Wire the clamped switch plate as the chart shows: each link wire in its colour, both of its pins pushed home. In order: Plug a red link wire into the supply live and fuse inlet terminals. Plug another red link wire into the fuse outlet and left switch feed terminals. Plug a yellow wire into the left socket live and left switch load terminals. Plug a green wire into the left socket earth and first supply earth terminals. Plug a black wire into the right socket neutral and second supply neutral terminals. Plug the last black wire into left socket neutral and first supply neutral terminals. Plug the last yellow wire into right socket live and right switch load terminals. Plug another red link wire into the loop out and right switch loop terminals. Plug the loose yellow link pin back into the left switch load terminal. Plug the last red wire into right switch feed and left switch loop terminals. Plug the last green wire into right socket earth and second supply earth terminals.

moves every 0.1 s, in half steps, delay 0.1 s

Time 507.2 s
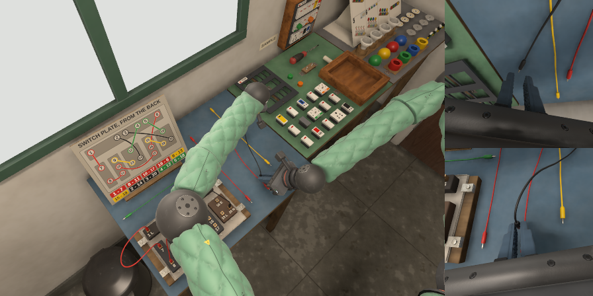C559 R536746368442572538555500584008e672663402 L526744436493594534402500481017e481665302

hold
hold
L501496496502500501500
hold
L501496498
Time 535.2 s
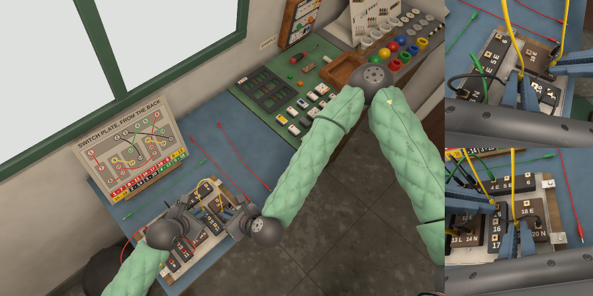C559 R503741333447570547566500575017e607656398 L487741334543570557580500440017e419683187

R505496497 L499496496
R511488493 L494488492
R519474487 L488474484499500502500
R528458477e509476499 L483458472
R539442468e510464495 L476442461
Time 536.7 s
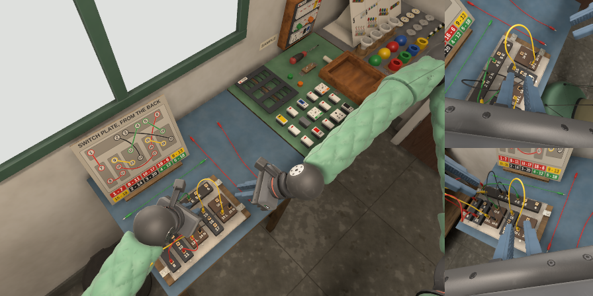C559 R515701338430571510514499599018e660637398 L485703323526586544585501448018e420657185

R500494563498454499500 L530486520477490512500
R501498557499456497500 L533486516480490511500
R503498551501456496500e525536506 L538486512483490509500
R504498547503458497500e512568516 L541486510484490510500
R503508551504456495500e499590523 L545492512484488510500
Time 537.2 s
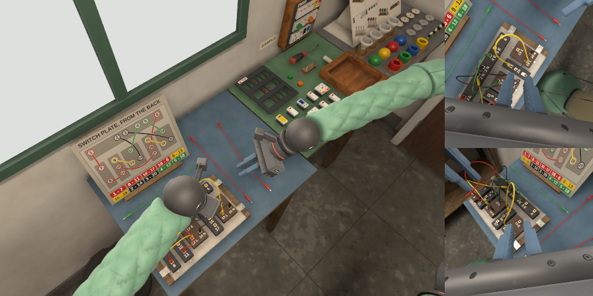C559 R515701354433572482475500597018e673643398 L493700328515594529589500455018e423646203

R501516559504452493500e481582521 L547498517483486507500
R497522566505448491500e465560519 L550504522481484507500
R492528573507442490500e442544518 L555508525481482507500e534464600
R490538581512436487500e421536520 L565516526481478507500e539468606
R486546588517434484500e400526518 L569524527482476505500e543478612
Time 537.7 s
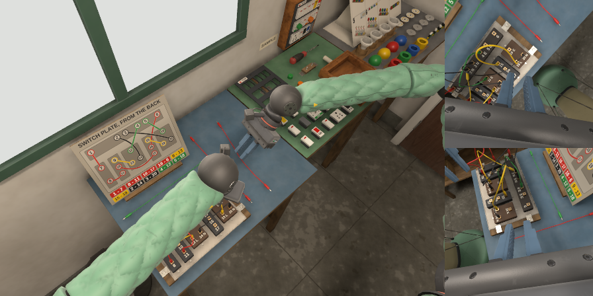C559 R515707372452578459434500576018e665658402 L506701334505599515595500468018e431635226

R483550591524434484500e389516514 L570536530484474504500e544492610
R480554592530436484500e383508508 L570544532487472502500e544500608
R479556590534440485500e388504503 L565550533489470503500
R476554591540442487500e387502499 L565554533489470501500
R474556590543442490500e395500495 L565556533492470500500
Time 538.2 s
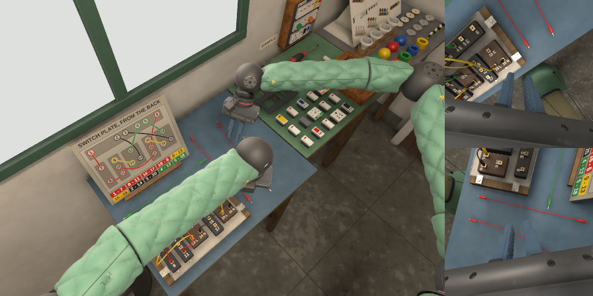C559 R510721396488591460404500529018e640659404 L524712343500600502600501493018e442633252

R473556588545444495500e410500493 L562560531494468498500
R472552585548446500500 L557560532496468499500
R472550584551448503500 L557560532496468499500
R474546578552450508500 L552556528498468499500
R475540570552450514500 L547552525498470499500
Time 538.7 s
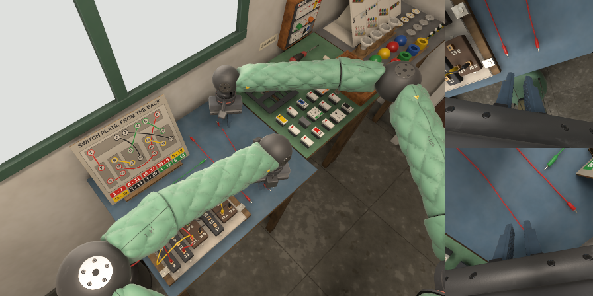C559 R503735419501600496402500481018e627659403 L539728352501600496598500521018e453640270

R476534559551450518500 L541546523500472500500
R482526547542458519500 L532538518500476500500
R484518533534466519500e510514503 L524530511500480500500
R491506516521480513500 L511512505
R495498503509492505500
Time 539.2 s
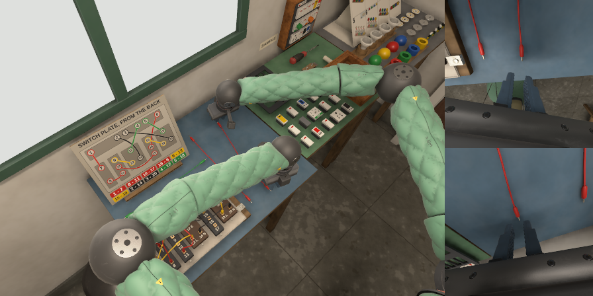C559 R498744432482594528415500447018e631660403 L548739357502600495591501542018e458644279

hold
hold
L501498498
hold
R501496496 L501498496
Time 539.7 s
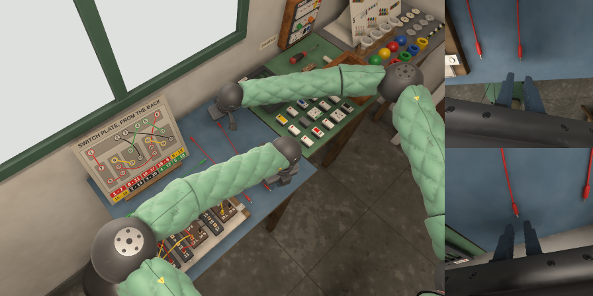C559 R498744432481594529416500446018e631660403 L548739357502600495591500542018e459644279

L500496494
R499496496
hold
hold
R501498498504500501500
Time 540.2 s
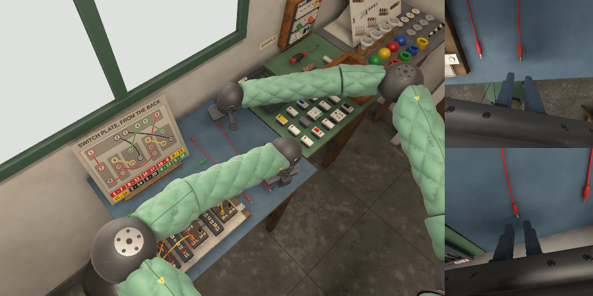C559 R498744432481594529416500446018e631660403 L548739357502600495591500542018e458644278

R501508498518500510500
R503518497531500520500
R503526497538500526500
R503528497540502527500
R502530494533500521500
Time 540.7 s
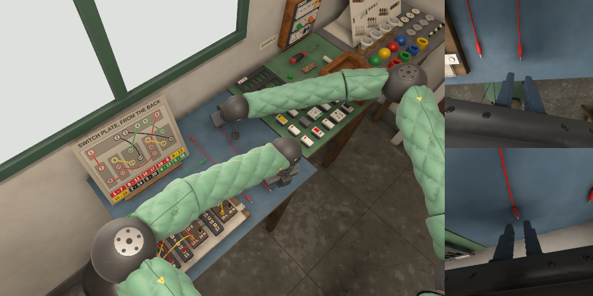C559 R498748432469582548416500446018e636663404 L548739357502600495591500542018e458644278

R499522496523500515500
R501514498512500508500 L499498498
R501508498
hold
R501500498500500500483
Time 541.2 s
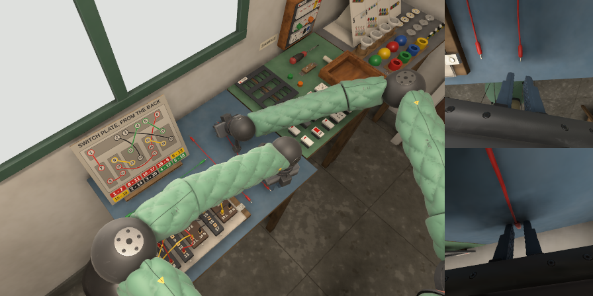C559 R498753432462571560416500446018e637668405 L548739357502600495591500542018e458644278

hold
hold
hold
R499498498
R499488498
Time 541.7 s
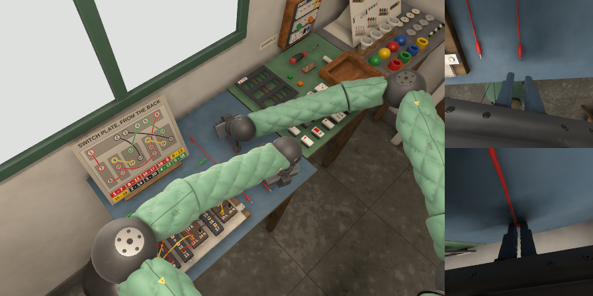C559 R499753432462570560416500446007e637668405 L548739357502600495591500542018e458644279

R501476498498500499500
R506464495490498493500 L498498499499498498500
R512462495477498485500 L498498501497496497500
R516466495463500476500 L496500505493494496500
R521474492455500469500 L496502507490494497500
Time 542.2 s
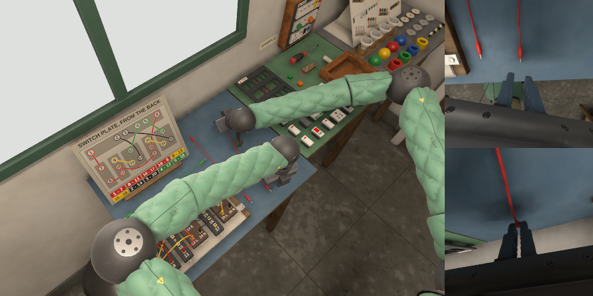C559 R501747432469582548416500446007e638661404 L547740358504600493590500544018e458646279

R522480490447504467500 L493504508489492495500
R524484489443508466500 L491504510489492495500
R526486485440514465500e440512496 L491504510490492493500
R527488481441518467500e439518496 L493504510490492493500
R527492479442524470500 L493504508488490492500
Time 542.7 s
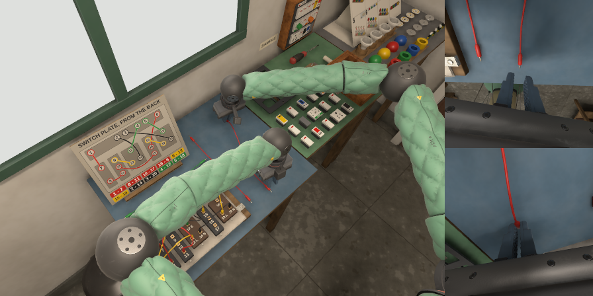C559 R507744429498600503412499453007e630659403 L545742361510598483587500550018e458651280

R527494479441530474500 L493504508487490494500
R527498481444538479500 L493504510490490493500
R524498482446544484500 L493504510490492493500
R519500485449546489500 L493502508490492493500
R511504491450542493500 L496500505491494495500
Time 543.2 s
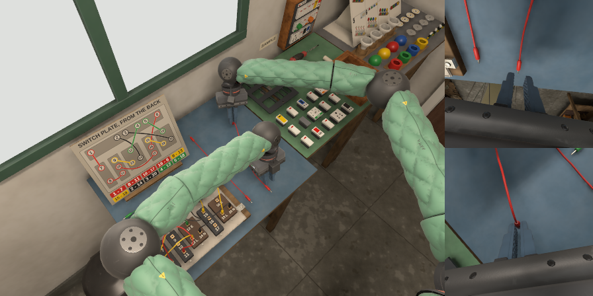C559 R513744425506589454401500486007e626669404 L543743364518595474582500557018e458657282

R501510502451532496500 L494500505495496496500
R490514514456520499500 L497502503497496497500
R488510511473508500500
L499498498
R501494496500500500500
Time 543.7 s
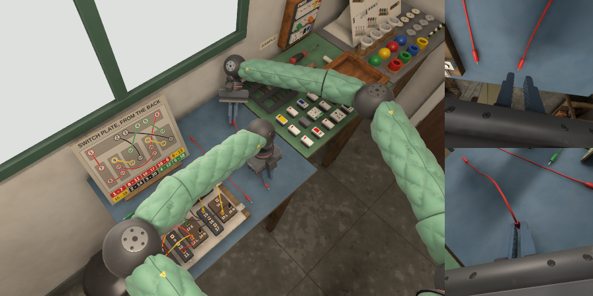C559 R512747428499570429400500502007e621681403 L542744365521594472580500559018e458659282

hold
R501496496
hold
R497500497
R495498496 L497498497
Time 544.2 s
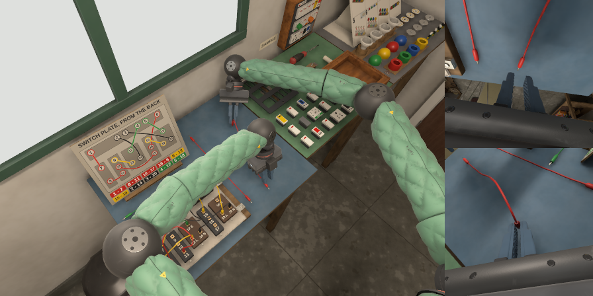C559 R512747428498571429400500502007e621681403 L543744365521594472581500559018e458659282

Re466504494
hold
hold
L501498498
hold
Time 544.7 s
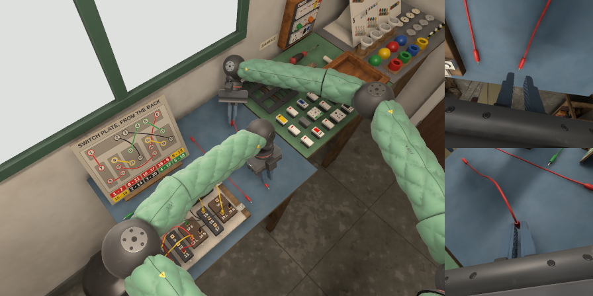C559 R511747427498571429400500502007e620680403 L542744365521594472581500559018e458658282

hold
L501508496485504489500
R501496496 L504518495469508478500
L504530495459510471500
L503532497460510473500
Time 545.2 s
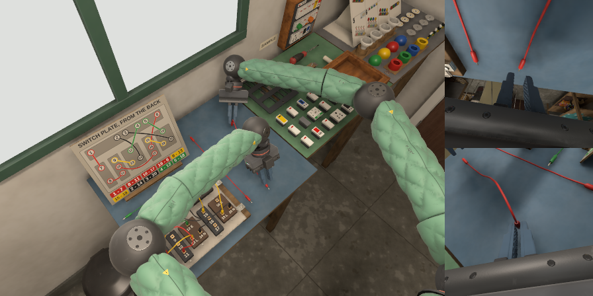C559 R512747427498571429400500502007e620680403 L543748365530584455583500555018e460669286

L501530496469508480500
L504522495477506487500
L501514496490502493500
L501508496497500497500
hold
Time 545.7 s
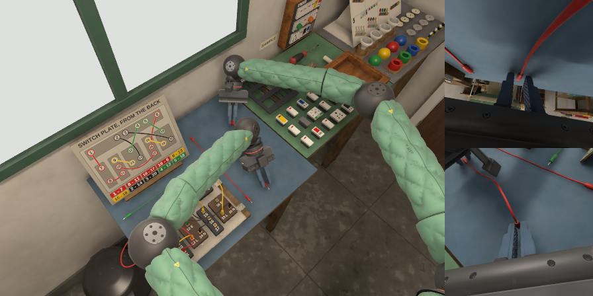C559 R512746427498571429400500502007e621679403 L543753365537571440585500552017e464680290

L499502498500500500483
hold
hold
hold
L502500499
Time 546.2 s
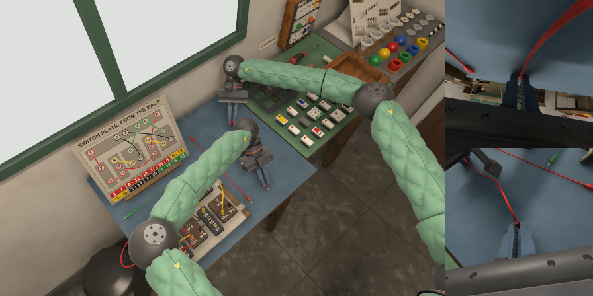C559 R511747427498571429400500502007e620680403 L543753365537570439585500552007e464681290

L502490499
R500494494500502500500 L501474496504500501500
R499484477500510500500 L496450486509500505500
R494472456502518501500 L488430471514498509500
R490464438502526501500 L480414463517496512500e467428465
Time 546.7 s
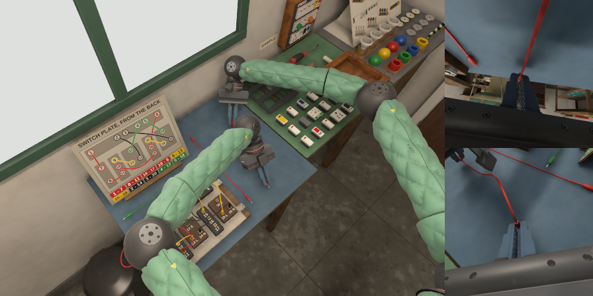C559 R511745424494571430400500509007e626678404 L542745363535574443585500552007e460673286

R484460428500528500500 L473404458521496513500e462416453
R478458420500528500500 L467398457526496516500e461414444
R472456414500528500500 L460396452528496519500
R470458413500526500500 L458400452530496520500
R469456411500526500500e513480500 L454398452531496522500
